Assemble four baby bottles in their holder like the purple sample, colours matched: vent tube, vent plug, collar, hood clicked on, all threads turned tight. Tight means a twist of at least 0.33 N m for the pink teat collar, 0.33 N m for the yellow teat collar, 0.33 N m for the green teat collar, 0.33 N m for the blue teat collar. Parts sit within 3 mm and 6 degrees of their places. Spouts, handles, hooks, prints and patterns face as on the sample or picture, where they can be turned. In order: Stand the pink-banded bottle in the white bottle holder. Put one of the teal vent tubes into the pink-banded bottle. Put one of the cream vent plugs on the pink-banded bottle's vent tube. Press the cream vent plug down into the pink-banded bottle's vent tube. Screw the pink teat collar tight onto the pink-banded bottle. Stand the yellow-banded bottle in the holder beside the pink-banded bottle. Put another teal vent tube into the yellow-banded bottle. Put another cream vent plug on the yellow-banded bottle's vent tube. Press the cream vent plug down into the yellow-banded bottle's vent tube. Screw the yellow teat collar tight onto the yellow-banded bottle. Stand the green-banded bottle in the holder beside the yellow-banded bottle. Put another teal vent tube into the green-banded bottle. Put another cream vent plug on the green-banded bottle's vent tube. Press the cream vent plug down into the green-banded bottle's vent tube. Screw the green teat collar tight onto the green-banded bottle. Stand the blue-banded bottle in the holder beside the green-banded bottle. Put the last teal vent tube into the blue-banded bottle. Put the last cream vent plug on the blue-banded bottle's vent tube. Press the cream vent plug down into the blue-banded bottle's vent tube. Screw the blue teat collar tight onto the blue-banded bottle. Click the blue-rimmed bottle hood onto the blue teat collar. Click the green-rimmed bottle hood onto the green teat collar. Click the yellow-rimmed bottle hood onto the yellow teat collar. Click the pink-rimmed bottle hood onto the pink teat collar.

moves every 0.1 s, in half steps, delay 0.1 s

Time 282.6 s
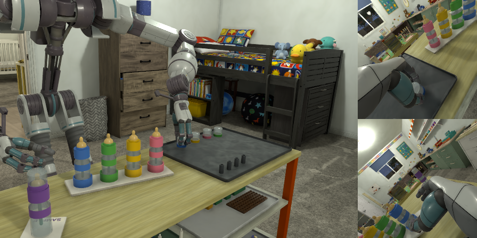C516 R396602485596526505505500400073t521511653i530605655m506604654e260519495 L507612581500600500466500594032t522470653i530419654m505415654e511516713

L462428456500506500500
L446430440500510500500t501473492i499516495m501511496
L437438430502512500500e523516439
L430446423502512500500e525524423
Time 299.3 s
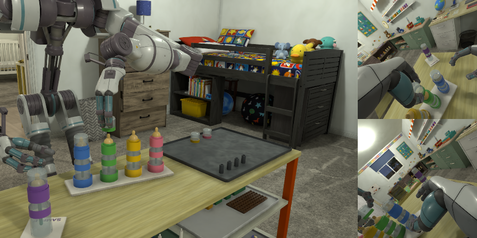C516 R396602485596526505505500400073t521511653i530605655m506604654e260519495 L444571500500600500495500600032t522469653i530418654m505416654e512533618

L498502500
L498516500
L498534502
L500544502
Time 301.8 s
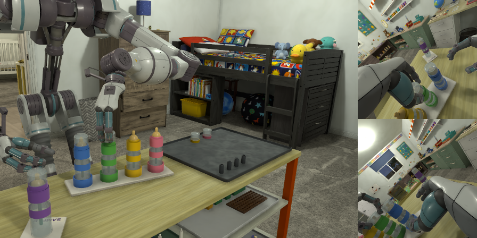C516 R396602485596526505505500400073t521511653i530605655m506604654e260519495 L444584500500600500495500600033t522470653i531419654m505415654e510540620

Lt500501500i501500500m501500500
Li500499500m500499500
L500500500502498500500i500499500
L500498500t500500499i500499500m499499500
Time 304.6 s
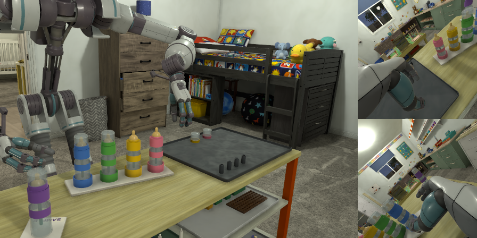C516 R396602485596526505505500400073t521511653i530605655m506604654e260519495 L508595584500600500452500588058t521482653i530403654m505402654e509509720

L561540582502490500500
L558536575502490500500
L546528559500494500500
L531518539
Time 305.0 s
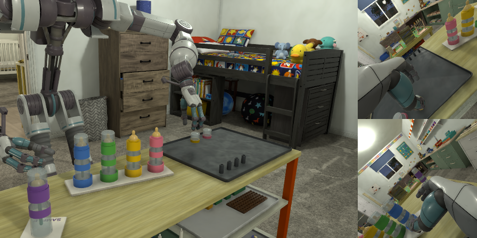C516 R396602485596526505505500400073t521511653i530605655m506604654e260519495 L521603600500600500446500584058t521482653i530403654m505402654e504501729

L514510518
L503504505
hold
hold
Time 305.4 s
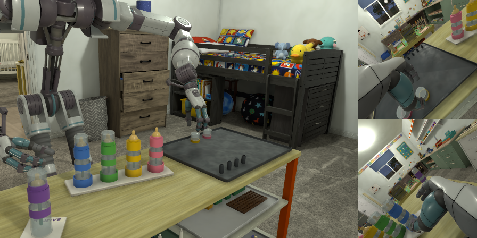C516 R396602485596526505505500400073t521511653i530605655m506604654e260519495 L524605604500600500446500584058t521482653i530403654m505402654e503500730

L502512500
L502526500
L502542500
L500548500e506522485
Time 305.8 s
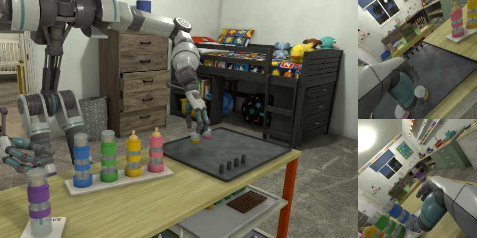C516 R396602485596526505505500400073t521511653i530605655m506604654e260519495 L524610604500600500446500584058t521482653i530403654m505402654e504503729

L500544500e508514485
L500530500e506510489
L500516500e501510496
hold
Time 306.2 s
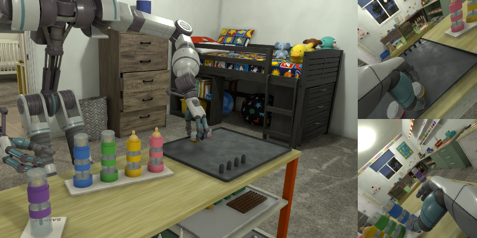C516 R396602485596526505505500400073t521511653i530605655m506604654e260519495 L524616604500600500446500584058t521482653i530403654m505402654e505505727

hold
hold
Lt500497500i500501500m500502500
Lt500494500i500504500m500505500
hold
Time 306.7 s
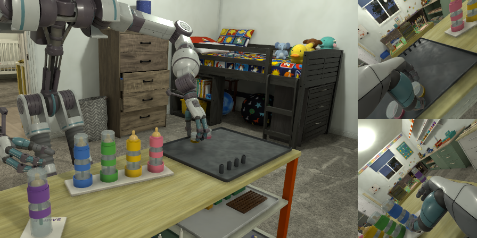C516 R396602485596526505505500400073t521511653i530605655m506604654e260519495 L524617604500600500446500584054t521479653i530404654m505404654e505506727

Lt500496500i500504500m500505500
Lt500496500i500504500m500505500
Lm500505500
Lt500496500i500503500m500505500
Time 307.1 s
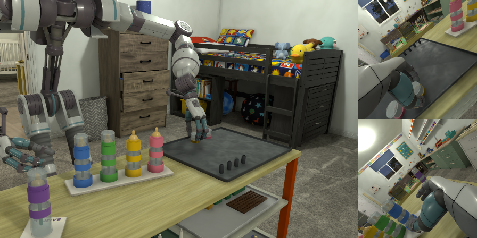C516 R396602485596526505505500400073t521511653i530605655m506604654e260519495 L524617604500600500446500584044t521474653i530410654m505411654e505506727

Lt500496500i500503500m500505500
Lt500496500i500503500m500505500
Lt500501500i500503501m501500500
Li500503501m500499500
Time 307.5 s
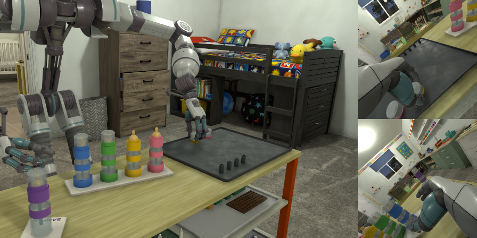C516 R396602485596526505505500400073t521511653i530605655m506604654e260519495 L524617604500600500446500584038t522472653i530413654m505414655e505506727

Li500504501
Li500506500
Li500507500
Lt500498500i500503499m500501500
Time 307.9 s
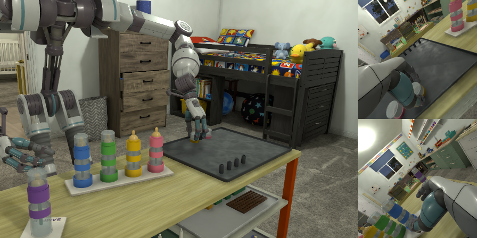C516 R396602485596526505505500400073t521511653i530605655m506604654e260519495 L524617604500600500446500584038t521474653i530418655m505413655e505506727

Lt501486498i500508498m500504499
Lt502474494i499514495m501508497
Lt503466490i499521493m501510496
L500498500
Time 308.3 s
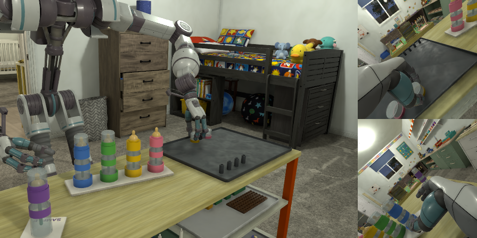C516 R396602485596526505505500400073t521511653i530605655m506604654e260519495 L524617604500600500446500584033t521471653i530419655m506415654e505506727

L500484500t503471491m500510497
L499466496t503476494i499518495m500509498
L489442480500502500500
L477428462500504500500
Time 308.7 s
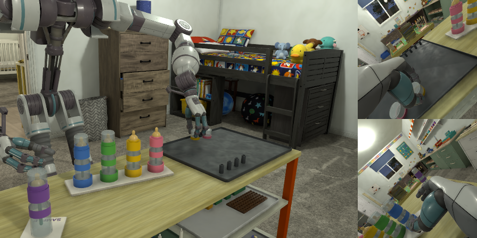C516 R396602485596526505505500400073t521511653i530605655m506604654e260519495 L524612604500600500446500584032t521470653i530419655m505415654e505504728

L464426442500508500500t502473493i500519494
L452434426500510500500t502475493i500518494
L446442415502512500500m501508497
L446448413502512500500i499517494e531534440
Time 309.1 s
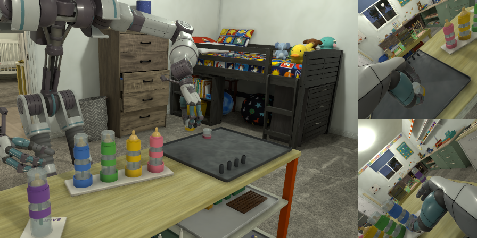C516 R396602485596526505505500400073t521511653i530605655m506604654e260519495 L515597591500600500451500587032t521470653i531420655m505416654e507505725

L444454411500512500500e532536432
L442456411498510500500e529542423
L441458408500510502500e531542416
L441458408500512502500e530540407
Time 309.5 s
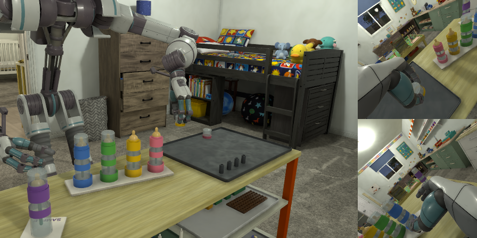C516 R396602485596526505505500400073t521511653i530605655m506604654e260519495 L503587572500600500458500591032t521470653i530420655m506416654e513513711

L441462408500512500500e527538401
L441464408500512500500e523536396
L441462406498512500500e520530392
L441466408498512500500
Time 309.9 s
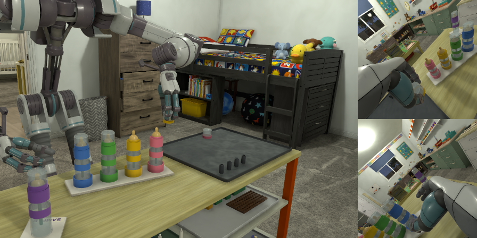C516 R396602485596526505505500400073t521511653i530605655m506604654e260519495 L489578550500600500467500595032t521470653i530420655m506416654e520523684

L443466409500510500500
L441466406500510500500
L439472406500512500500e501514381
L439478406498512500500e495508382
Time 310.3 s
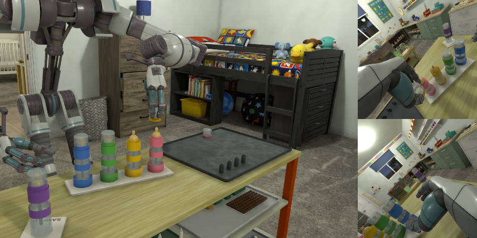C516 R396602485596526505505500400073t521511653i530605655m506604654e260519495 L477571530500600500475500597032t521470653i530420655m506416654e522527659

L441488408498510500500t503473492i499518494e488512389
L444500415498508500500e483518398
L457510435m500509497
L472510457498502500500t503469491i499520493m500510497
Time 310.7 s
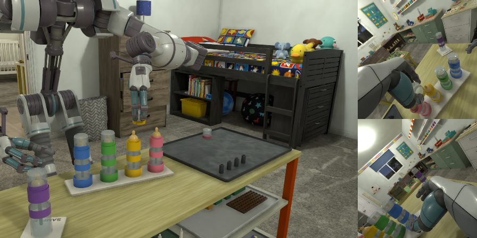C516 R396602485596526505505500400073t521511653i530605655m506604654e260519495 L466570514500600500481500598032t522470653i530420655m506416654e520529641

L487506480t504466489i499522492m500511496
Lt503472492i499518494m501509497
Lt503475493i499517495m501508497
hold
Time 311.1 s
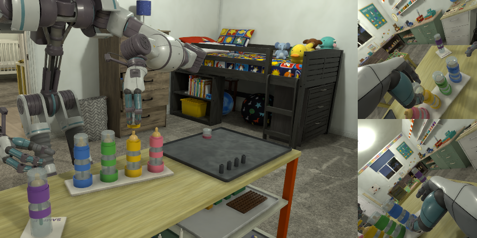C516 R396602485596526505505500400073t521511653i530605655m506604654e260519495 L464571510500600500481500598032t522470653i530420655m506416654e518532635

L500502500
L498516500
L498534500
L498546500
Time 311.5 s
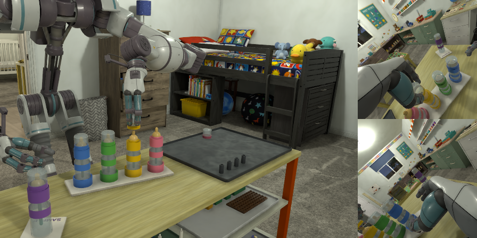C516 R396602485596526505505500400073t521511653i530605655m506604654e260519495 L463574510500600499481501598032t522470653i530419655m506416654e517533635

L500546500
L500538500500500500500
L500532502e495506503
L500526500
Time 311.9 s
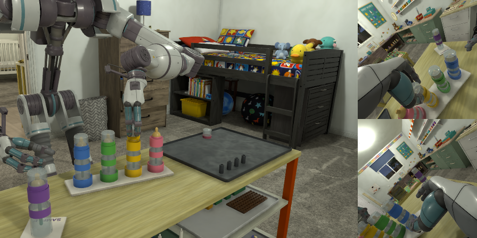C516 R396602485596526505505500400073t521511653i530605655m506604654e260519495 L463582510500600500481500598033t522470653i530419655m506415654e516537636

L500524500
L500530502t502473492i499519494m500509497
L502536502t503469491i499520493m500510497
L502536500t503466489i499523492m501511497
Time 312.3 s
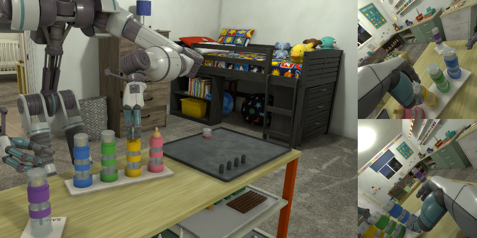C516 R396602486597526505505500400073t521511653i530605655m506604654e260519495 L463584509500600499481501598032t522471653i530420655m505416654e515537637

Lt503464489i499523492
L502526502m501511497
L502516502
L502506502
